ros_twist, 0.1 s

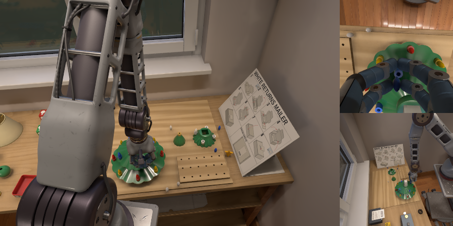R 507 -29 163, 0 0 -100, -29 96 0, 0, tips 18 -5 146, 18 8 146, -18 12 146, -18 -12 146. Base. Camera 68 -199 908, 68 10 -73, 12 -99 -2

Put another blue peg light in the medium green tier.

twist: {linear: {x: 0.000, y: 0.000, z: 0.000}, angular: {x: 0.00, y: 0.00, z: 0.00}}
gripper: {position: 0.000}
thumb: {thumb_x: 0.000, thumb_y: 0.000, thumb_z: 0.000}
index: {index_x: 0.000, index_y: 0.000, index_z: 0.000}
middle: {middle_x: 0.000, middle_y: 0.000, middle_z: 0.000}
ring: {ring_x: 0.000, ring_y: 0.000, ring_z: 0.000}
cmd_vel: {linear: {x: 0.000, y: 0.000}, angular: {z: 0.00}}
